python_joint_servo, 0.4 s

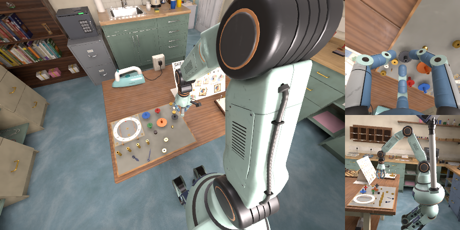R joints 6 15 115 0 40 -99, 402 -45 117, -1 -1 -100, -6 100 -1, 29, tips 0 -22 146, 19 11 146, -19 11 147. Torso joints 222. Base. Head -24 55. Camera 41 181 679, 52 -23 -82, -41 -91 0
arm.servo_j([0.100, 0.262, 2.013, 0.007, 0.703, -1.733])
arm.gripper.move(0.029)
arm.move_thumb(0.000, -0.022, 0.146)
arm.move_index(0.019, 0.011, 0.146)
arm.move_middle(-0.019, 0.011, 0.147)
torso.move(0.222)
base.move(0.000, 0.000, 0.000)
head.move(-0.420, 0.960)

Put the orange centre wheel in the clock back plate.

arm.servo_j([-0.139, 0.364, 1.923, -0.041, 0.690, -1.460])
head.move(-0.418, 0.958)
